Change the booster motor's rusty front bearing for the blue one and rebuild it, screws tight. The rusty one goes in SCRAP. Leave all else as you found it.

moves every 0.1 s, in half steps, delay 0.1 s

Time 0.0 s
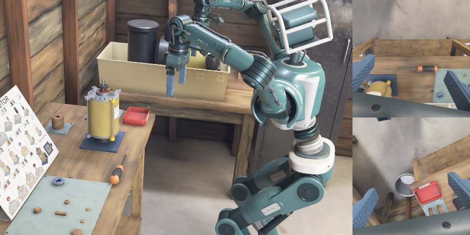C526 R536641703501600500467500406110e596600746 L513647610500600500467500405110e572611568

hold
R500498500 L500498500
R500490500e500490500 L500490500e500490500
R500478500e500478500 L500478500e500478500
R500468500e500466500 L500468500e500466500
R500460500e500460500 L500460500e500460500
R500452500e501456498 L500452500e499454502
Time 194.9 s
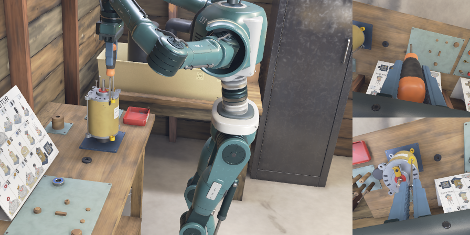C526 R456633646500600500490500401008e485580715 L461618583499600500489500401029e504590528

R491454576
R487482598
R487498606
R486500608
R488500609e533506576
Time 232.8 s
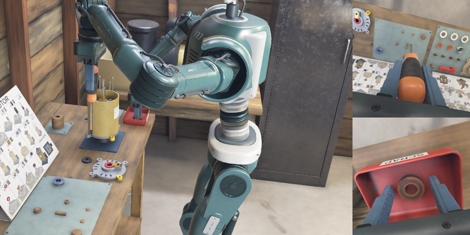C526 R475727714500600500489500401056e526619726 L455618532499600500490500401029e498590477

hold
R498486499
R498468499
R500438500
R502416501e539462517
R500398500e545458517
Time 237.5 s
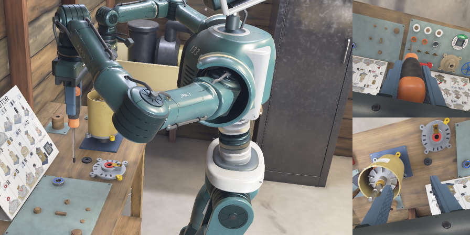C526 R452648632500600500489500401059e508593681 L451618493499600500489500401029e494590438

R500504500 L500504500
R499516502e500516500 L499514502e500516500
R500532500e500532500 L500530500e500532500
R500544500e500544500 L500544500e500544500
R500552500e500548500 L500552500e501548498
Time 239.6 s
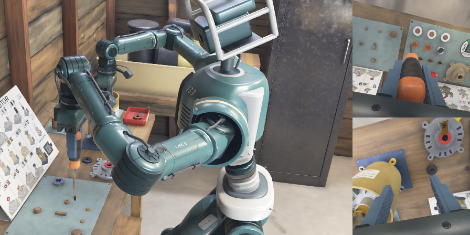C526 R452677632500600500489500401059e508622681 L451647493499600500489500401029e494619438

R486516477
R472530459
R461540441 L500500500
R452548428
R448552421e429514436
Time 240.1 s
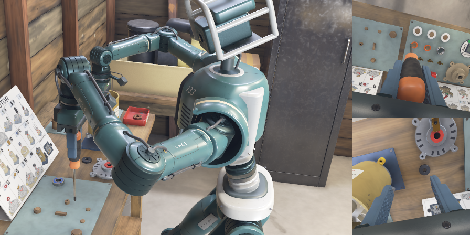C526 R447683624500600500489500401059e500623676 L451647493499600500489500401029e494619438

R448554419e432516431
R446554418e436524426
R446556418e441528421
R446554418
R448554419
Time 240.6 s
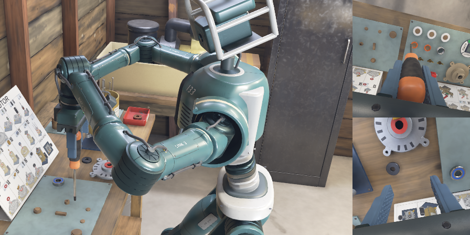C526 R433697602501600500489500401059e482629656 L451647493499600500489500401029e494619438

R448552419
R449550423501500502500
R454544433
R466530451
R478518469
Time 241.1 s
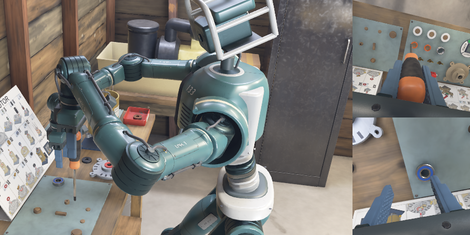C526 R420710582501600501489501401059e473639632 L451647493499600500489500401029e494619438

R489508487
hold
hold
R500500500
R500502500
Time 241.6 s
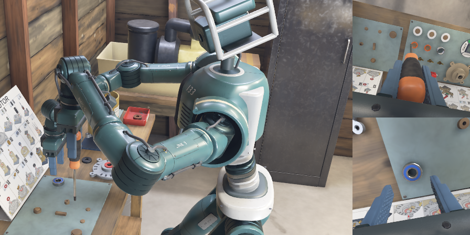C526 R418713578500600500489500401059e472641626 L451647493499600500489500401029e494619438

R500508500
R502518499
R505530497500498500500
R505540497e504514495
R502544499
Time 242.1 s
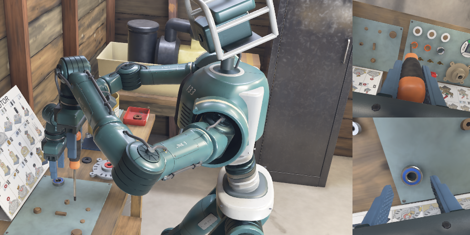C526 R418718577500600500490500401059e472643625 L451647493499600500489500401029e494619438

R500542500
R500534500
R500522500499500502500
R502510501
R502504501
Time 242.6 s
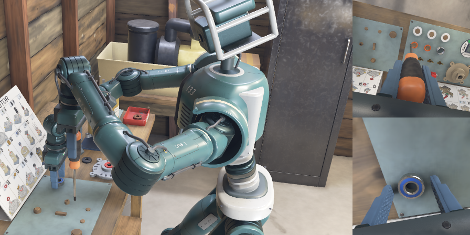C526 R418726577500600500489500401059e473648623 L451647493499600500489500401029e494619438

hold
R500500500500500500460
R500500500500500500460
R500500500500500500460
R500500500500500500460
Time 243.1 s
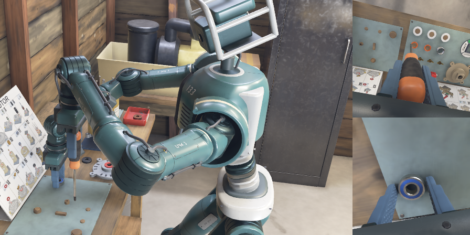C526 R418726577500600500489500401042e473648623 L451647493499600500489500401029e494619438

R500500500500500500460
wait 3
R500488500
R500470500
R499442502
R503420505
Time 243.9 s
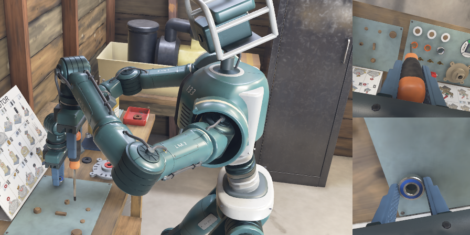C526 R418724577500600500489500401039e473646624 L451647493499600500489500401029e494619438

R507404510e500442535
R514398518e500436537
R518398530e507438550
R524402540e515444556
R531406550
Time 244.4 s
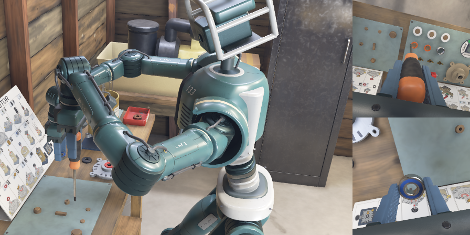C526 R421699581499600500490500401039e473632634 L451647493499600500489500401029e494619438

R538414556
R541418561
R542422564
R544424566499502498500
R544424566e547462561
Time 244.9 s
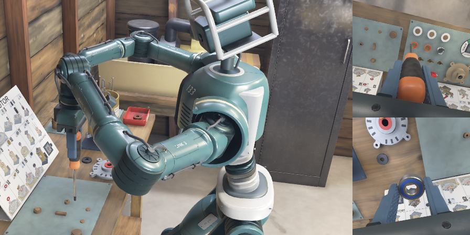C526 R430677596499600500490500401039e481621652 L451647493499600500489500401029e494619438

R543424568501500498500
R544424566
R541428561
R536436556
R525452543
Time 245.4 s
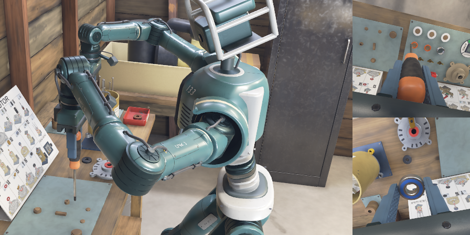C526 R442657613499600500489500401039e493613667 L451647493499600500489500401029e494619438

R516470525501500498500
R507488510
hold
hold
R500500500 B500499500
B500496500
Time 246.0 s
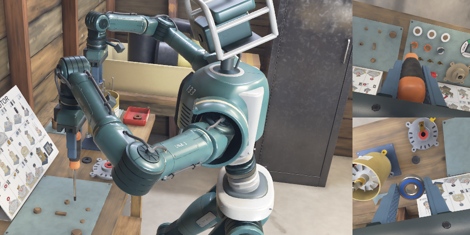C526 R446650619500600500490500401039e498611670 L451647493499600500489500401029e494619438

B500491500
B500485500
B500478500
B500473500
B501469500
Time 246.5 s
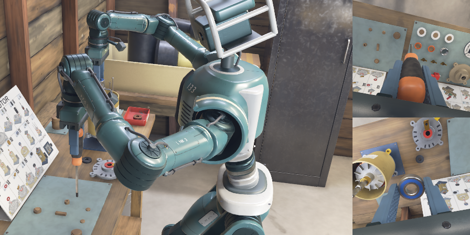C526 R446650625500600500490500401039e498611676 L451647499499600500489500401029e495619444

B501466500
B501464500
B500464500
B500465500
B500467500
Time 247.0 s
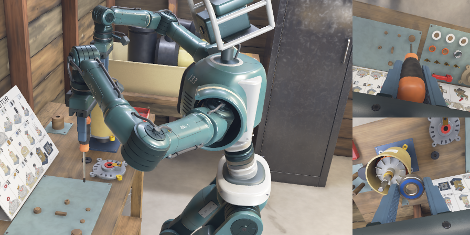C526 R448650643500600500490500401039e500611694 L453647517499600500489500401029e496619461

B500471500
B500475500
B501481500
L501500498 B501486500
hold
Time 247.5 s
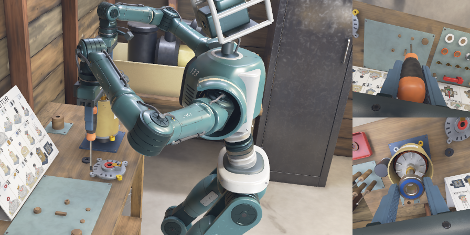C526 R449650658500600500490500401039e501611709 L455647531499600500489500401029e498619476

hold
hold
hold
hold
hold
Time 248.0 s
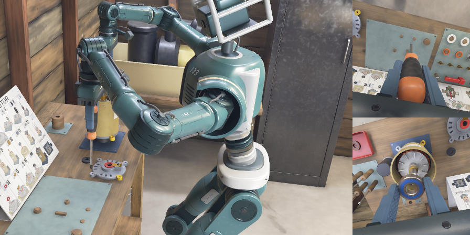C526 R449650659500600500490500401039e501611710 L455647532499600500489500401029e498619477

hold
R494510500
R487522501
R479538500
R477552502
